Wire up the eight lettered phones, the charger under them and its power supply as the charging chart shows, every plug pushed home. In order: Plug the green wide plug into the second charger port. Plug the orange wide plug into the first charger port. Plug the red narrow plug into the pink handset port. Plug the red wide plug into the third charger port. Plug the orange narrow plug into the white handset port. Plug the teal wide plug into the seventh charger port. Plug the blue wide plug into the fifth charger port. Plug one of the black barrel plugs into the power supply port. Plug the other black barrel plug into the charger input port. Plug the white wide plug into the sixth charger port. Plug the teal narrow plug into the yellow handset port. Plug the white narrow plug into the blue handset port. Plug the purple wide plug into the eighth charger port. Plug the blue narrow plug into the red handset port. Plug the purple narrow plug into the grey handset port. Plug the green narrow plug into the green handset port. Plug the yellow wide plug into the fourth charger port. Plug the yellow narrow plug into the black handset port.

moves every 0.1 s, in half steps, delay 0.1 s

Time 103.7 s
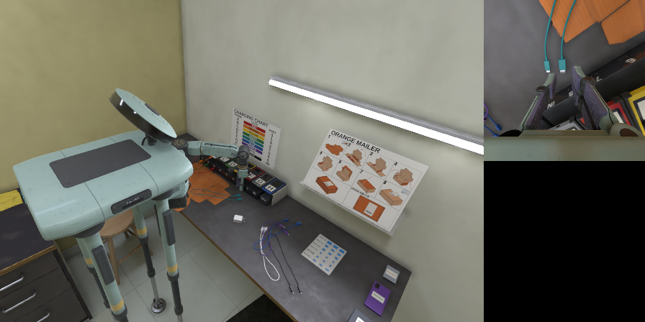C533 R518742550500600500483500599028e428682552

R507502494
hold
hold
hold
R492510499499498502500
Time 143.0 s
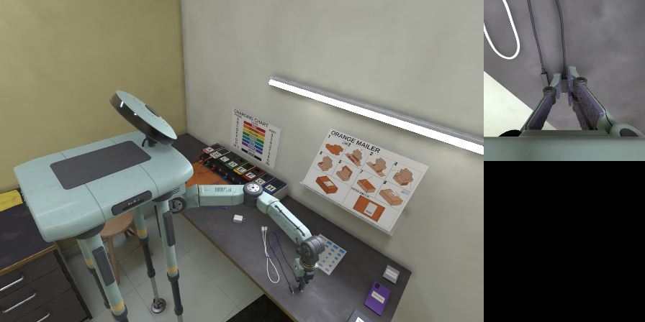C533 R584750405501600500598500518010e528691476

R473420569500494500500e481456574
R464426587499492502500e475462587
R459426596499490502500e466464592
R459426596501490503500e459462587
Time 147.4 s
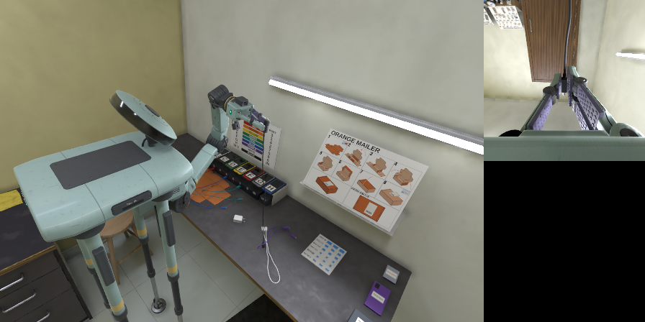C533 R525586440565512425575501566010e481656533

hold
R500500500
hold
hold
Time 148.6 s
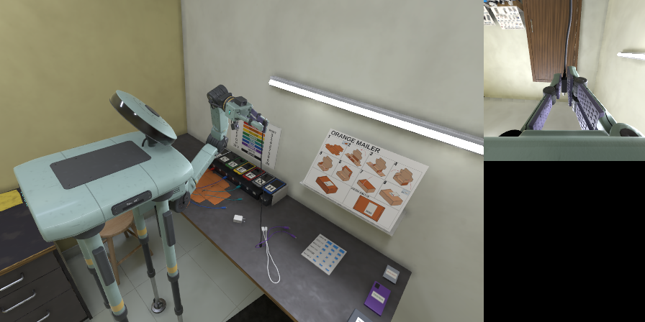C533 R525586440565512425576501565010e481656533

hold
hold
hold
hold
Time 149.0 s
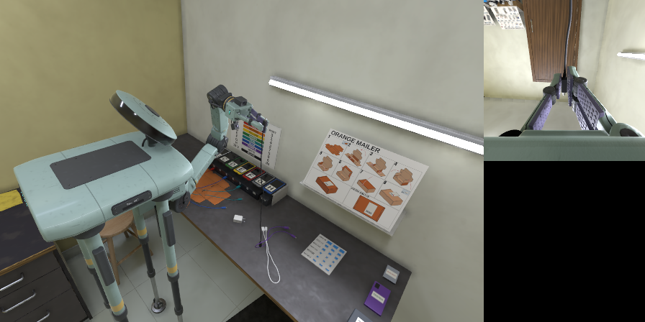C533 R525586440565512425576501565010e481656533

R499512504501500503500
R498528510503496503500e486514514
R497554520505492504500e475528527
R493580530508490507500e471542534
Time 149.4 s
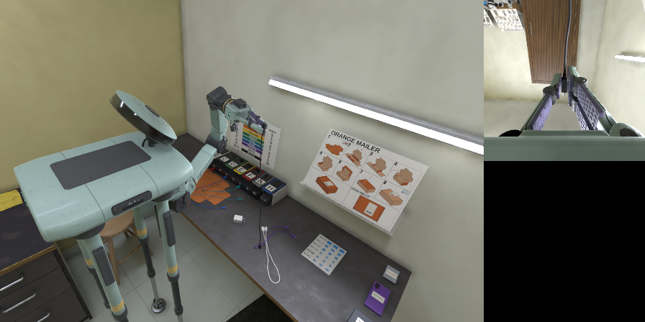C533 R524593442567514427573501568010e478659536

R491598537511488510500e465550538
R490610545515484516500e457548537
R488612555518480528500e446530531
R486608563520476537500e440510525
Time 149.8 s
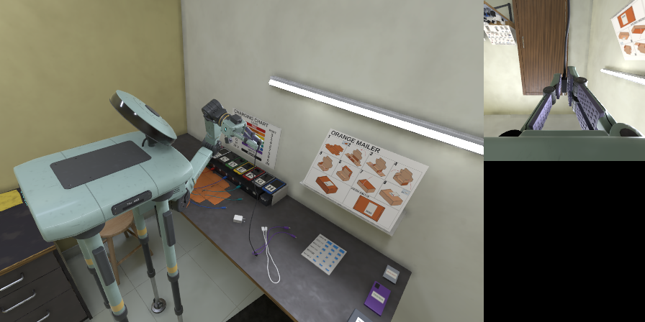C533 R522616452572529438565503576010e469670544

R484602567518474545500e438496518
R483602568511470551500
R485602571509464552500
R485600571507458551500
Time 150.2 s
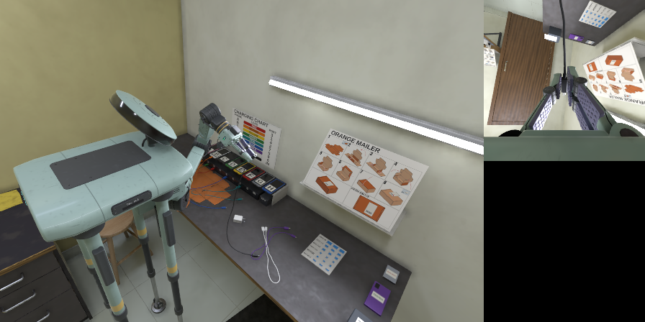C533 R519638467568559458542515589010e455670548

R487604572505452551500
R490602569503452550500e442486502
R499604568503452550500e451482499
R512602566501452549500e470480495
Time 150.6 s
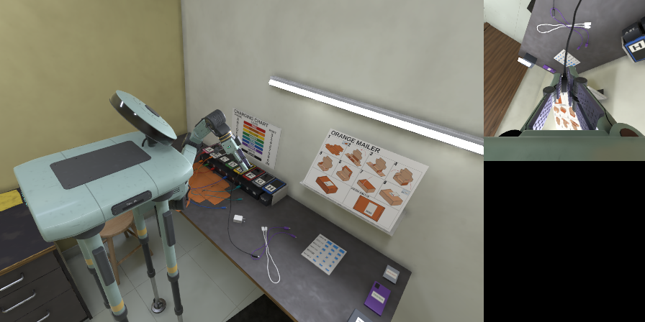C533 R517662483551584481501521598010e443668549

R524600562502452548500
R536600560502454546500
R540598555503460539500
R536600552501466532500
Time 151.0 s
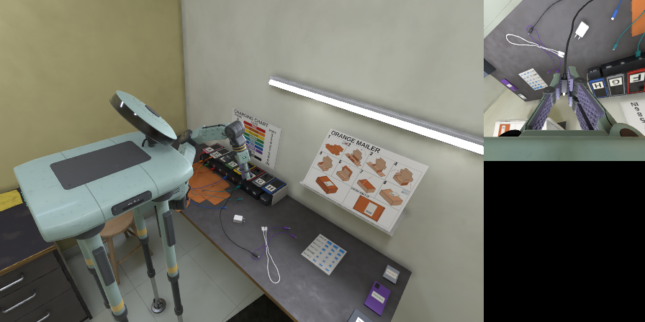C533 R523684496523597495461514591010e445665548

R536604547502472524500e520512503
R535606545503476516500
R534608542501478509500
R534610542502478507500
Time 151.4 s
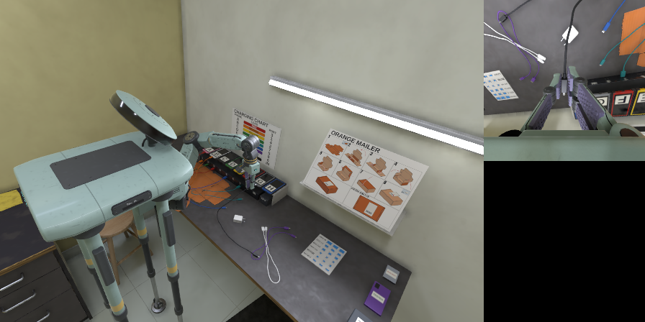C533 R530707506509600499443506582010e449670549

R536610541502480507500e521544508
R534608540502482507500e521542506
R532610540500482506500e522542504
R532610535500482506500e522546504
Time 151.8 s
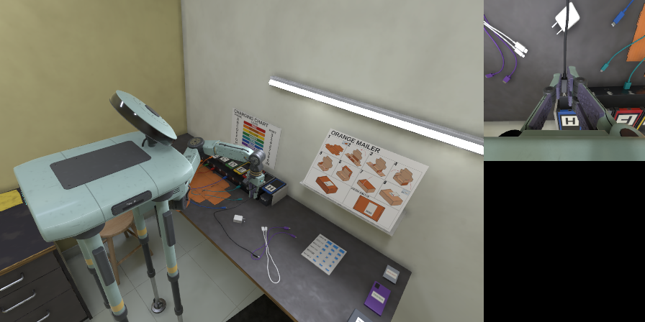C533 R537732515501600500430501572010e453680551

R525602524501488503500e518546502
R517594513500496500500e512548502
R519566513e508534501
R523536519e509518499
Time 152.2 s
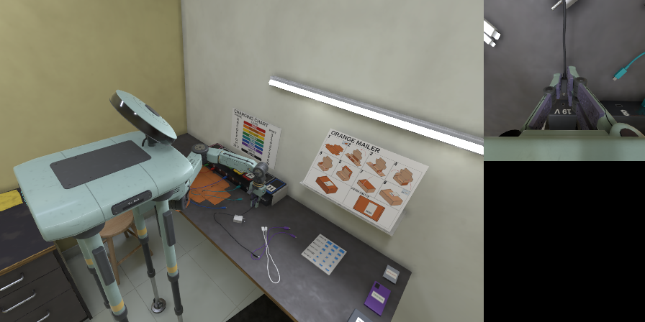C533 R541751520499600499426500568010e457689551

R519514518501500498500e511510498
R515504512
R510502508
R507502505
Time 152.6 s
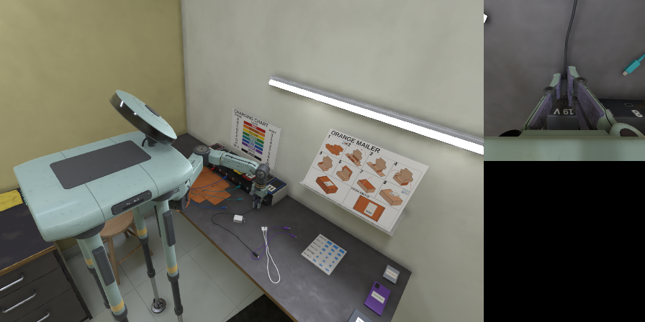C533 R544753523500600500426500567010e458690551

hold
hold
hold
R504500506
R509500510
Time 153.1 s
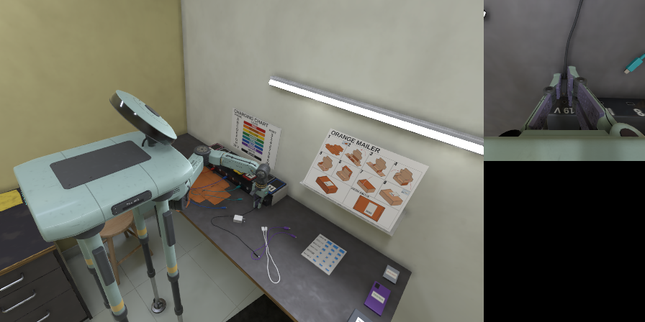C533 R545753524500600500426500568010e459690551

R512500513
R512500513
R510500512
R511500510
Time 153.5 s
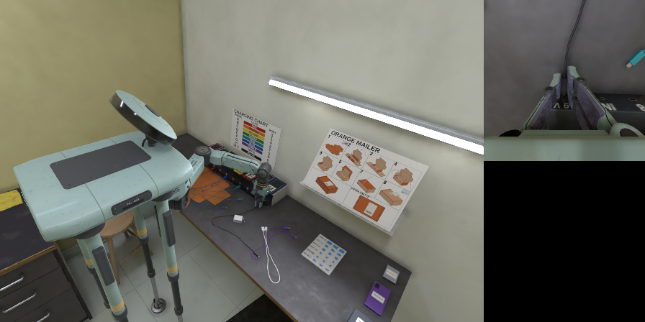C533 R547753526500600500426500568010e460691550

R511500510
R511500510
hold
hold
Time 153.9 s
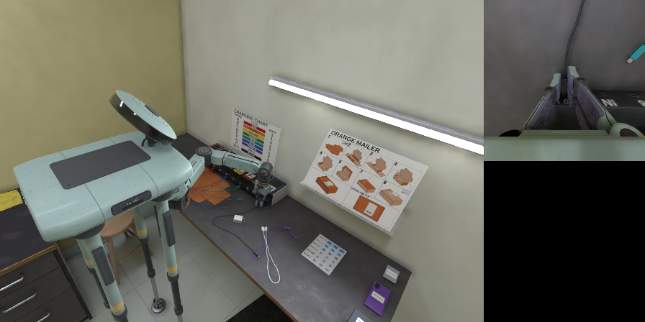C533 R548753527499600499426500568010e462691550

hold
R509500510
R513500511
R514500514
R511500510
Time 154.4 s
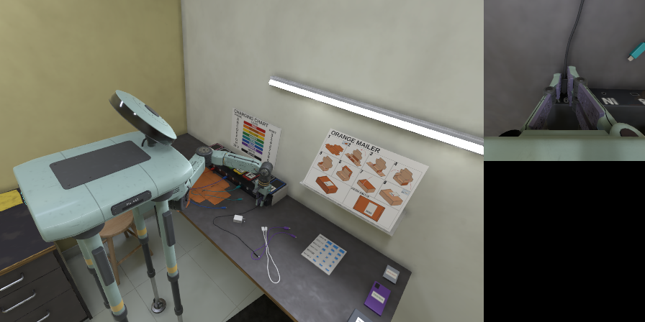C533 R549753528499600499426500568010e462691550

hold
hold
R507500505504500495500
R504500501
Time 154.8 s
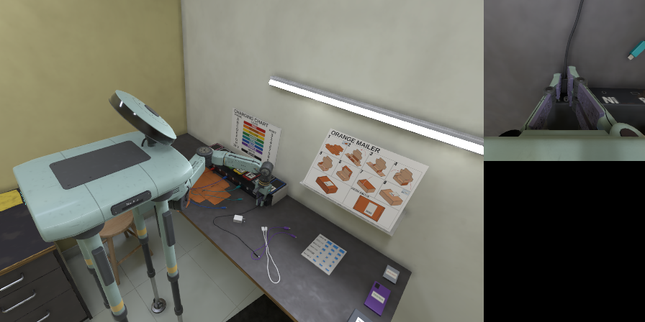C533 R549753528498600499427500568010e462691550

R500500500
R499500497
hold
hold
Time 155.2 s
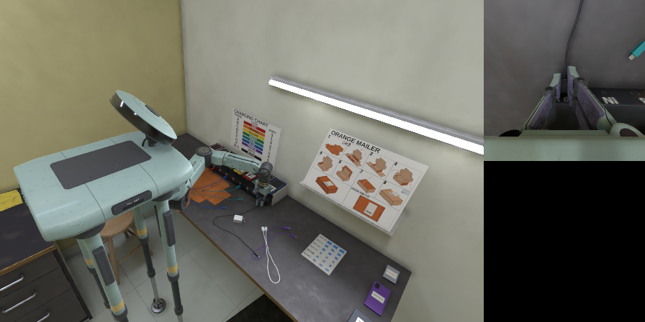C533 R549753528500600500426500568010e461691550

R499500497500500500512
hold
hold
hold
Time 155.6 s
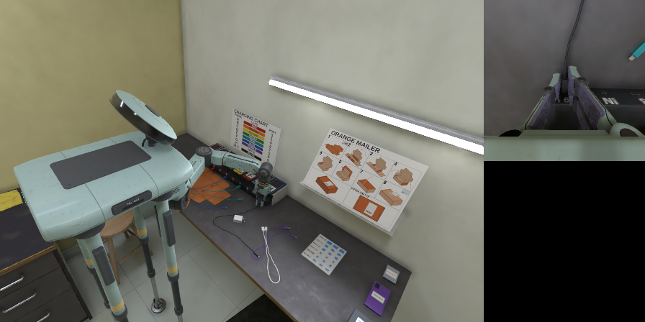C533 R549753528500600500426500568019e461691550

hold
hold
R497496497
R492492493e496486501
R492476493
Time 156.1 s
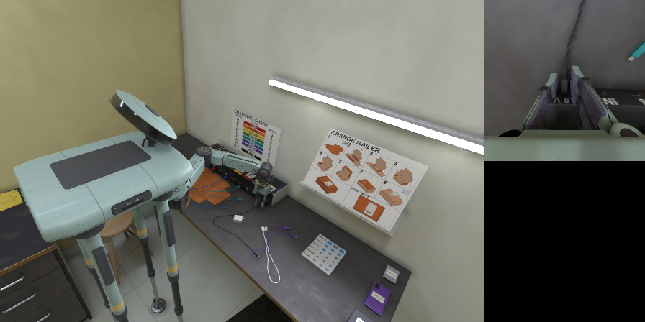C533 R548753527500600500426500568022e461690550

R495454496
R498450493499502502500
R500464487499506502500
R500480472500516500500
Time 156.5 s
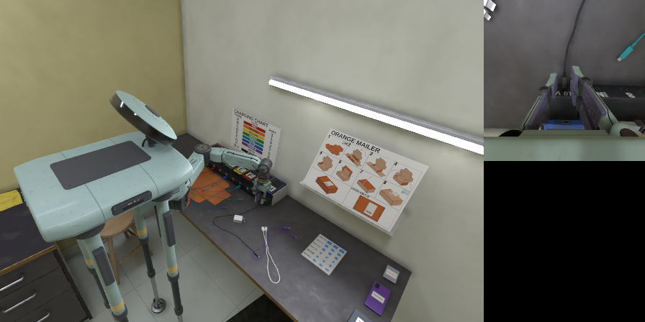C533 R547744526500600500427500569022e461686550

R497492450500528500500
R495498426500540500500e519494494
R495500402500552500500
R496500390500558500500
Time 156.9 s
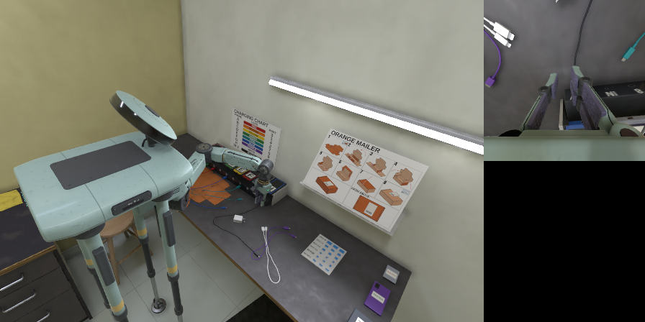C533 R547742513500600501446500584022e465685549

R496500383497562501500
R493502378497564501500e560498477
R493502378500564500500
R493500380500564500500
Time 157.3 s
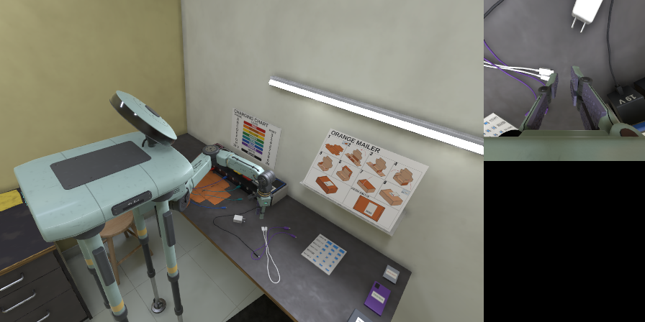C533 R545742487500600500491500600022e478685544

R493500380497564501500
R494500383497564501500
R494500383500564500500e578498445
R493500391500558500500e573494441
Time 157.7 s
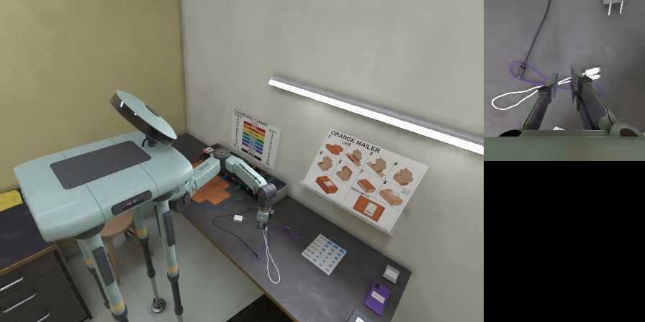C533 R544742461500600500539500592022e495686533

R495500409498548499500e557496449
R496500428498538499500e546504455
R497500450498526499500e531504469
R497500467498518499500
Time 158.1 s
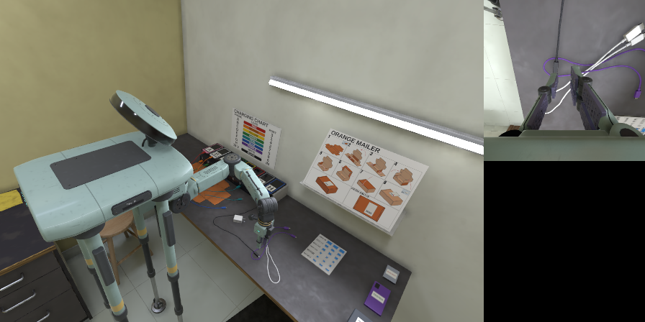C533 R543742442500600501568500574022e505685523

R499500480500512500500
R500500487500506500500
R501500492
R499500496498502499500
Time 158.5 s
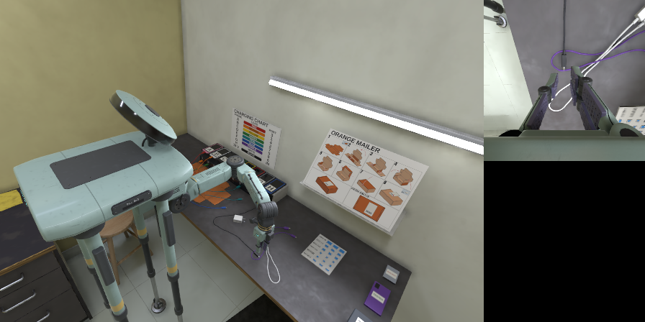C533 R543742438500600500573500568022e508685521

hold
R500500500500500500500
hold
hold
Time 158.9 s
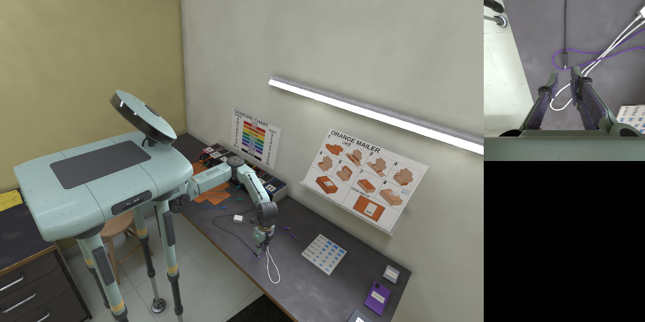C533 R543742438500600500574500568022e508686521

R492510510500500500497
R485522518
R478534526499498502500
R477540528
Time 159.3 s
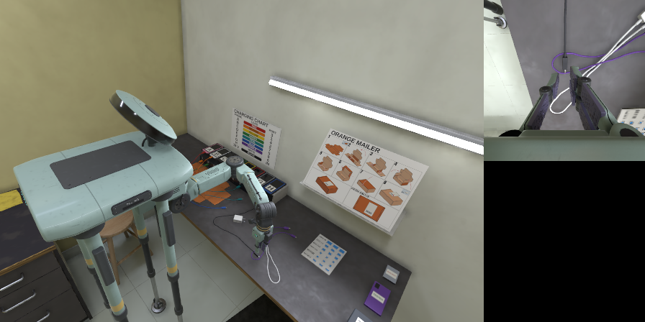C533 R540746440500600500573500568019e505688524

R482540521500498500500
R491536512
R496528505e497508501
R497520501e501504498
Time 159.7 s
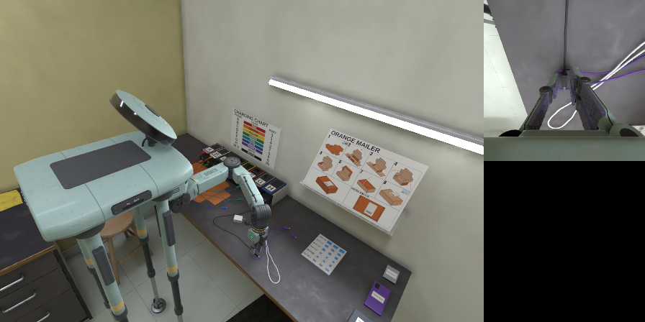C533 R537754444500600500573500569019e502692527

R500510500e500498500
Re500498500
hold
R500502500500500500490
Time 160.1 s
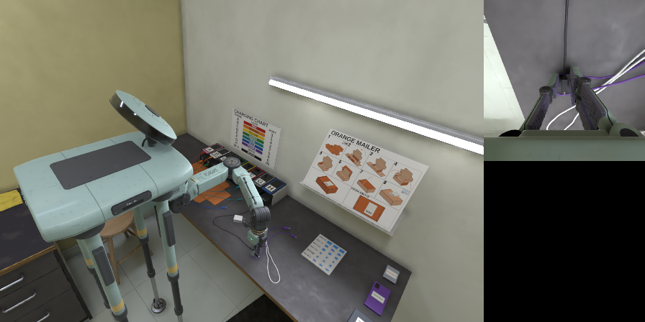C533 R537756444500600500573500569019e502692527

R500502500500500500490
R500500500500500500491
R500500500500500500494
R500500500500500500495
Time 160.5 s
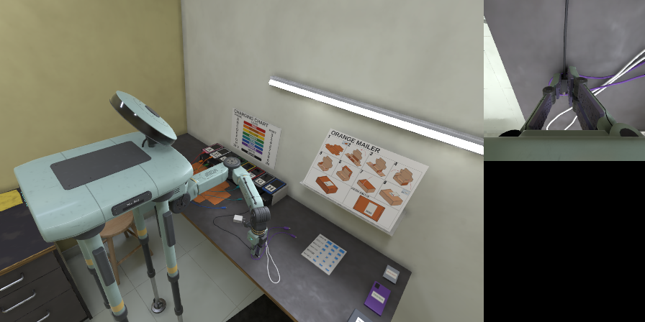C533 R537756444500600500573500569010e502692527

R500500500500500500495
R500500500500500500495
hold
hold
hold
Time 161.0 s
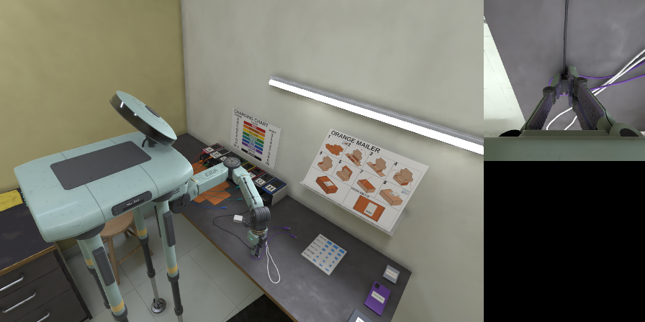C533 R537756444500600500573500569010e502692527

hold
hold
R499486502
R497470508
R493446514
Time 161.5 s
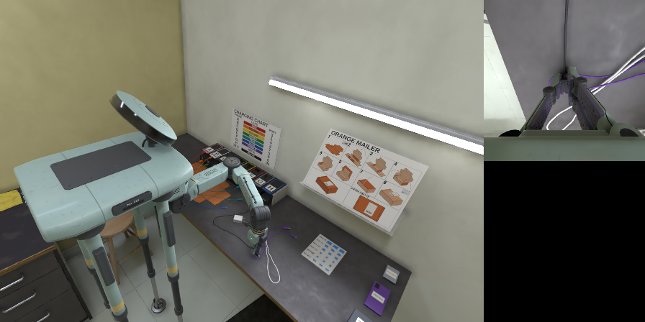C533 R537753445500600500572500569010e501691528

R490424522
R488412527500496500500
R485410531499492502500e469454521
R479406541499480502500e459448523
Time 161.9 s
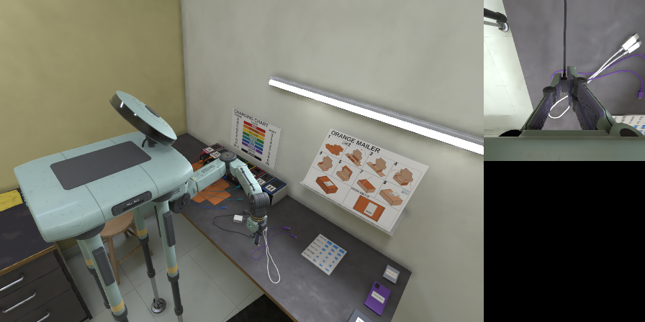C533 R534734450500600499570500571010e495682532

R473408550500466500500e446452531
R469406561498454499500e429450536
R466404569498448499500
R463404572498444499500
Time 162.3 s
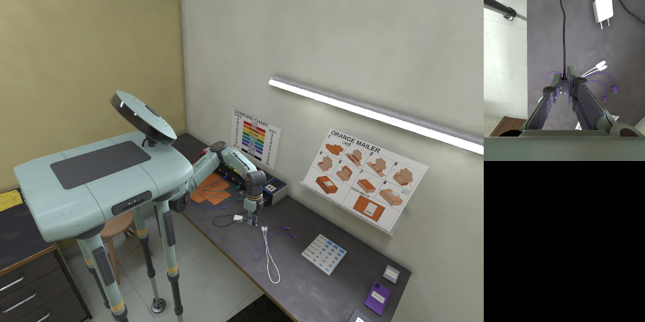C533 R527713463502600498545501589010e480672540

R463412572498444499500
R463436578499440502500
R465470583501438503500e406480523
R467508596501432503500e393496525
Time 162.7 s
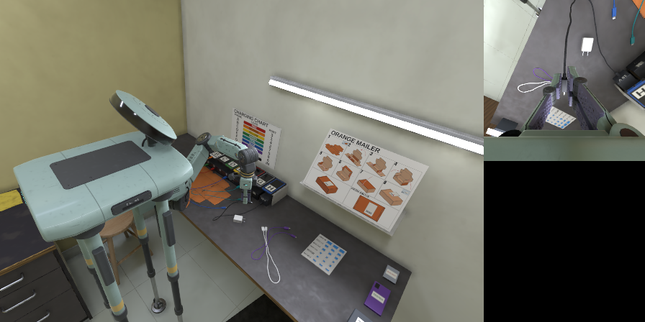C533 R519700480503600499502501600010e460665546

R467540603501430504500e392512522
R465554607501428504500
R470558604501430504500
R489566600501440503500
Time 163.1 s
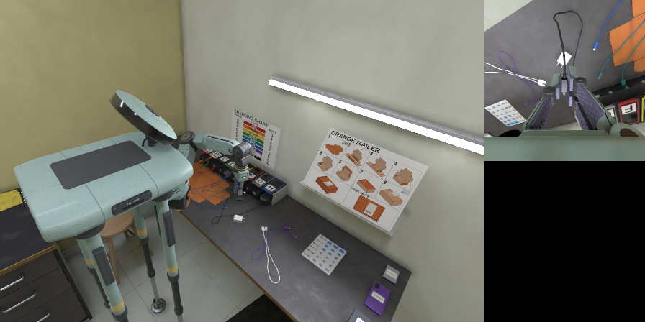C533 R512710502501600499451501587010e438670550

R512574594501454503500
R536582583502472501500
R550584574503484499500e514536507
R555586571503488499500e525538507
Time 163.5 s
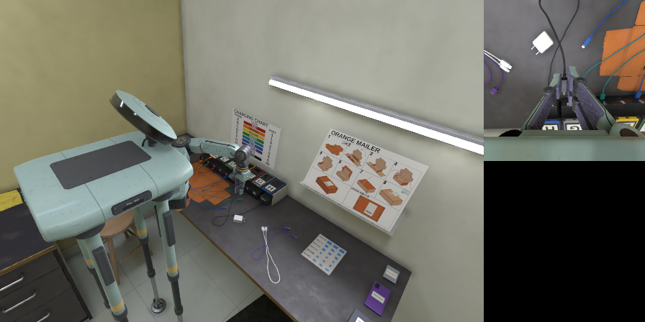C533 R518728521499600499431500572010e434679552

R553584564501490498500e528538506
R540588547501494498500
R526586529503498499500
R522566521
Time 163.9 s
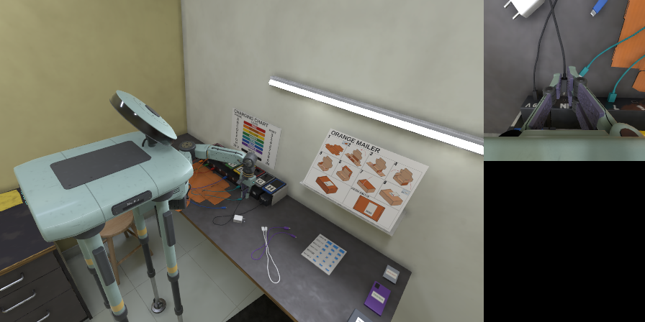C533 R526746532499600499427500568010e439688553

R525542520
R521518518501500498500
R515506512
R509500510
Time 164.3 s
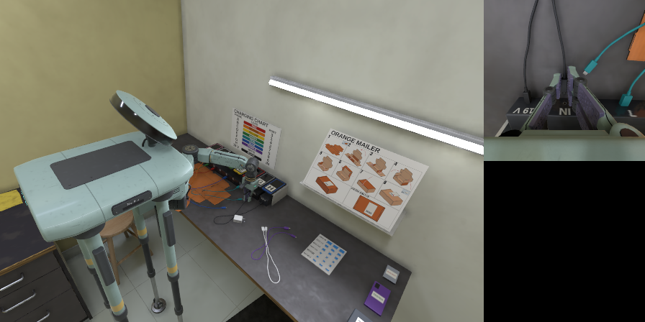C533 R531752536500600499426500568010e442692553

R507500505
hold
R502500501
hold
hold
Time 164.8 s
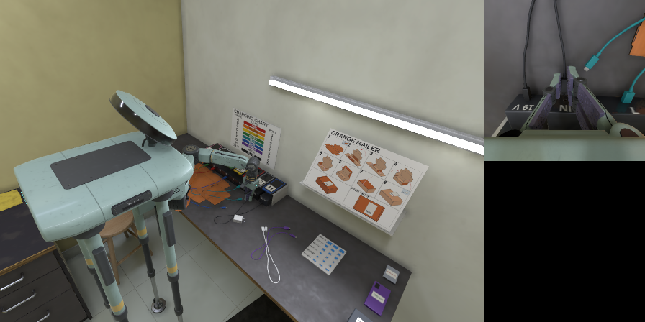C533 R532752537500600499427500568010e443692553

R504500508
R510500514
R512500515e509490499
R512500515e509490499
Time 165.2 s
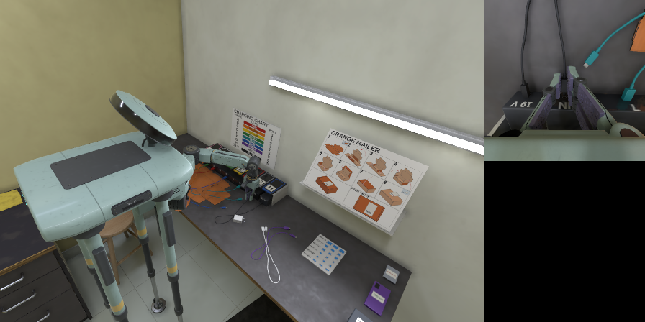C533 R533752539500600499426500568010e444691553

R512498513503500499500e509496499
R511500510
R509500510
R506500507501500498500
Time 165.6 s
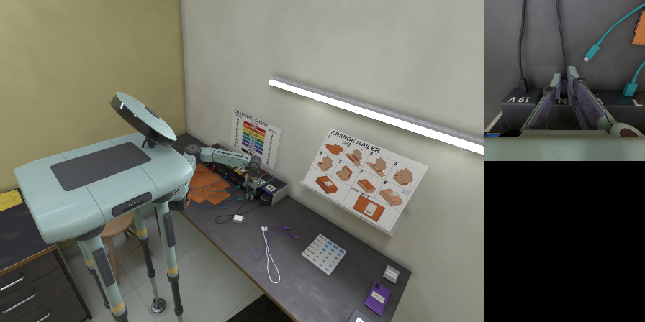C533 R534752540499600499427500568010e445691552

hold
hold
R509500510
R512500513
R514500514
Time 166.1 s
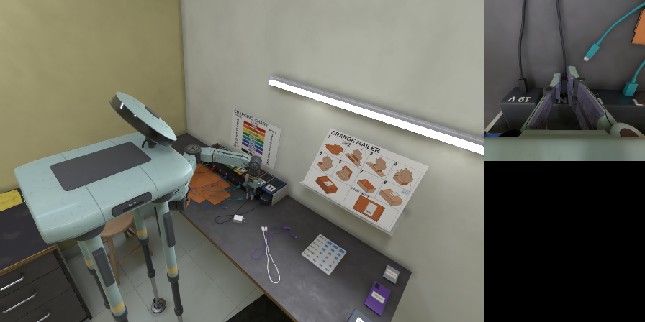C533 R535752541499600499427500568010e446691552

R511500510
hold
hold
R506500507
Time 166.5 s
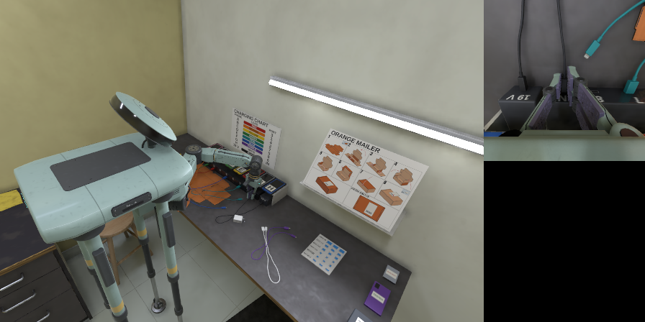C533 R535752541498600499427500568010e447691552

R502500501
R500500500
R499498497
R499498497
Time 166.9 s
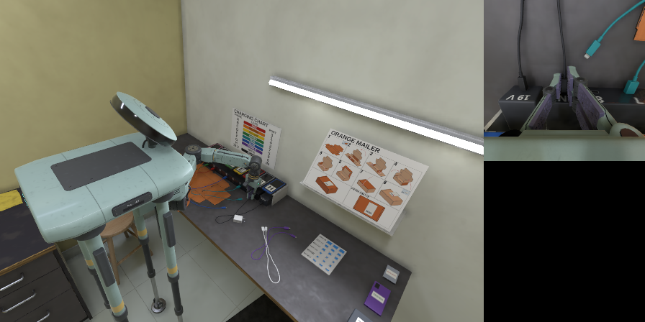C533 R535752541500600500426500568010e446691553

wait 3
R497498497
hold
hold
R497498497500500500512
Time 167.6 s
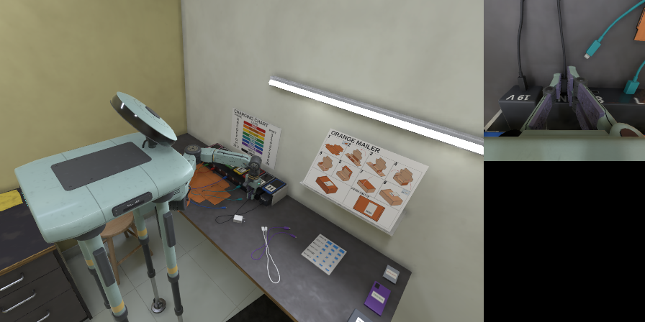C533 R535752541500600500426500568010e445691553

hold
hold
hold
hold
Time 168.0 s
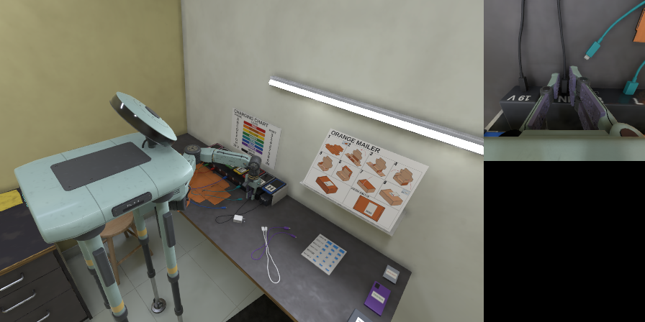C533 R535752541500600500426500568022e445691553

hold
R497498497
R493492491
R493476491
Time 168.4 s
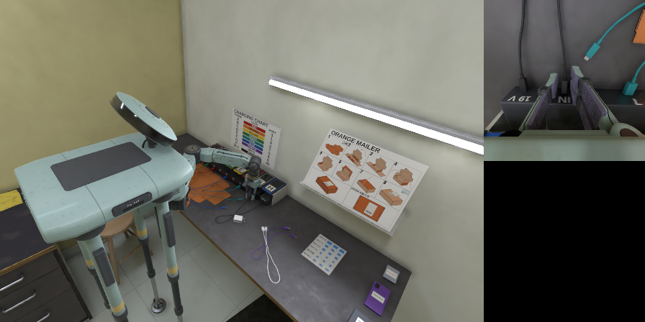C533 R534752540500600500426500568022e444691553

R495454496
R500452494499498502506e505472498
R503468486499496502500e510474497
R512486468500490500500
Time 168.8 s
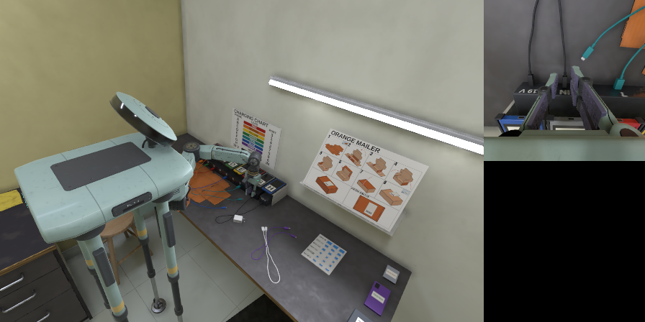C533 R534743538500600500425500567027e445686552

R519496443500478500500
R526500418500470500500
R533500399500462500500e557488491
R537500386500458500500e571486486
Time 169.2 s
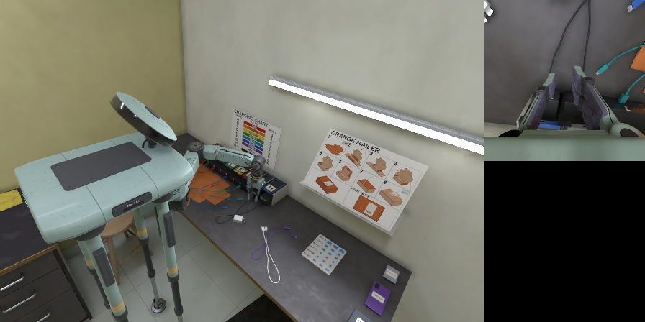C533 R539742521500600500413500549028e454684551

R539500382500456500500e580486480
R537500388498458499500e578492478
R532500401498462499500e571490475
R525500420498468499500
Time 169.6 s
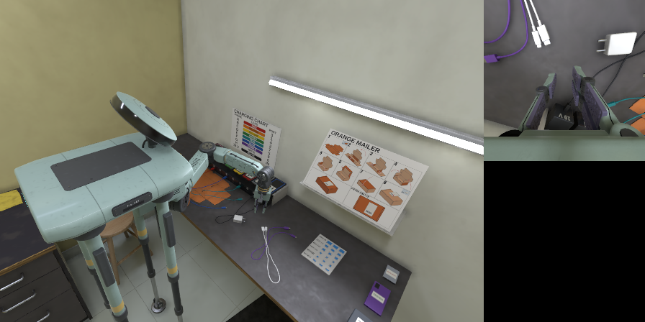C533 R547742497500600500402500520028e471681546

R517500442498478499500
R512500462498486499500
R508500477500490500500
R505500487500494500500
